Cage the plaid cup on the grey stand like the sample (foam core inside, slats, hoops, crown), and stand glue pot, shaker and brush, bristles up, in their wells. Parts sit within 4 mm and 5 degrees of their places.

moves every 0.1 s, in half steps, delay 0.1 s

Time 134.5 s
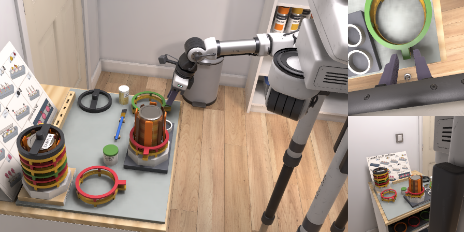C540 R512738549471596502510501600029e619670548

R501526497
R500512500
hold
hold
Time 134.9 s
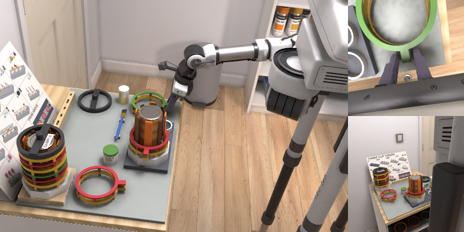C540 R512744548471596502510501600029e619673548

R500500500500500500471
hold
hold
hold
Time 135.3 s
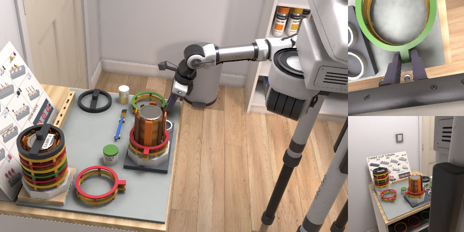C540 R512744548471596502510501600016e619673548

hold
hold
R500490500
R500470500
R500444500e505474502
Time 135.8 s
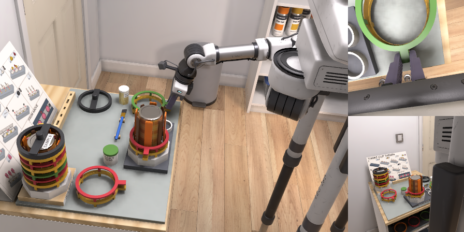C540 R512742548471596502510501600015e619672548

R500418500e505464502
R500402496500502500500
R497400486500508500500
R493408472500516500500
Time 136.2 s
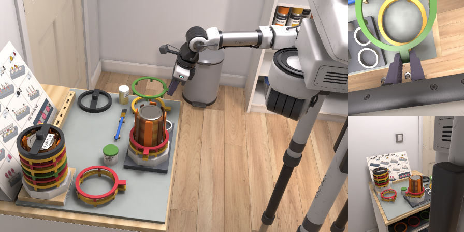C540 R512724548471596503511500599015e620665548

R486424455500528500500
R483444441500536500500
R482462435500538500500
R483472437498538501500
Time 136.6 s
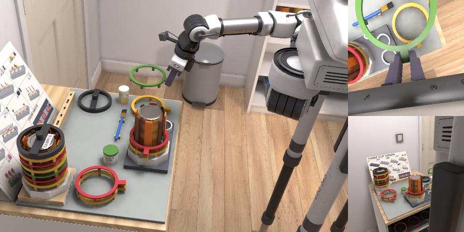C540 R509709538473596510532500595015e616654550

R483480437498538501500
R485484436497540499500
R485486436499540498500
R483486437500538500500
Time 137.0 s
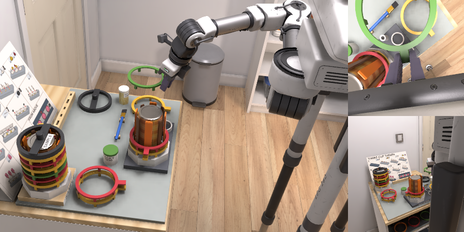C540 R506705524477596516558500581015e604647553

R482486435500538500500
R485486436500538500500
R485486436500538500500e412476495
R485486436498540501500e409480488
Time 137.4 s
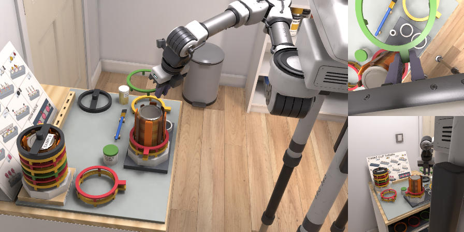C540 R503702512482596522576499565015e586640553

R484486434498540501500
R485486436500538500500
R485486436500538500500
R485488436500540500500
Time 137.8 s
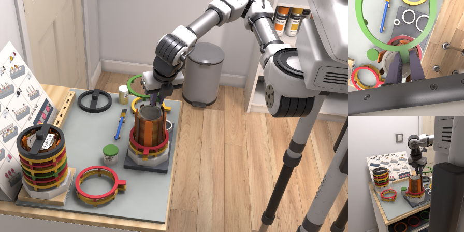C540 R499699497490596527593499537015e567635550

R484490434500540500500
R486492433499538498500
R486496433498538501500
R487504439498536501500e433496460
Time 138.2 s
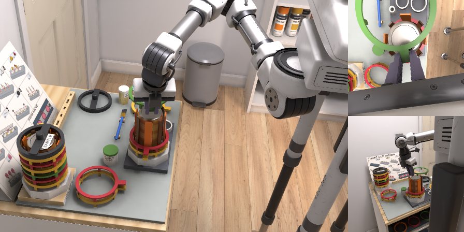C540 R496697483498596529600499509015e549629542

R490518454500528500500e443508468
R493524470500518500500
R495516487
hold
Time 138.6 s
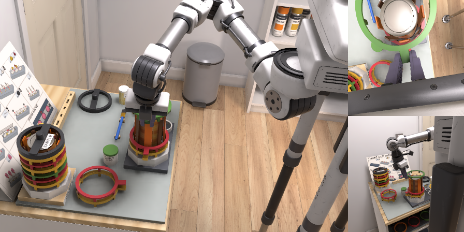C540 R494700474503595530600499491015e537630535

R500500500
R500500500500500500500
R500502500
R502510499
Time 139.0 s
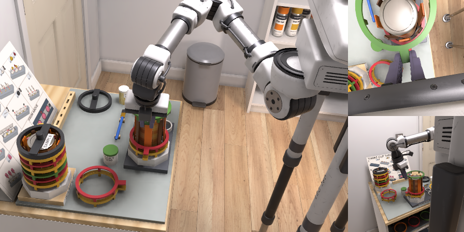C540 R494701474503596529600499491015e536630535

R502518499
R501522502
R501524502
R500524500
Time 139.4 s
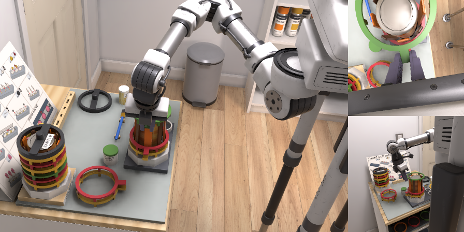C540 R494704474503596529600499491015e535631535

R500528500
R500538500
R500548500
R500560500
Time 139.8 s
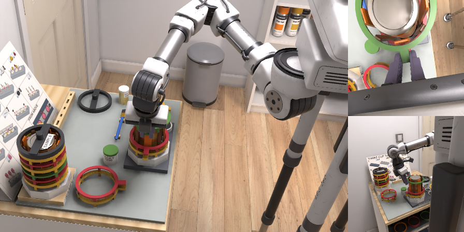C540 R494712474503595529600499491015e534634535

R500564500
R500552500
R499536498
R502524499
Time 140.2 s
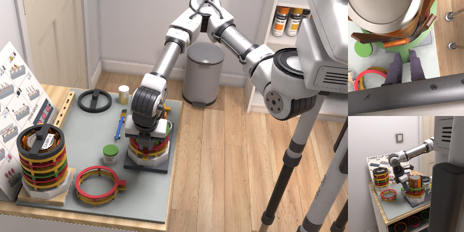C540 R494724474503595530600499491015e531640535

R500516500
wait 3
R500500500500500500500
hold
hold
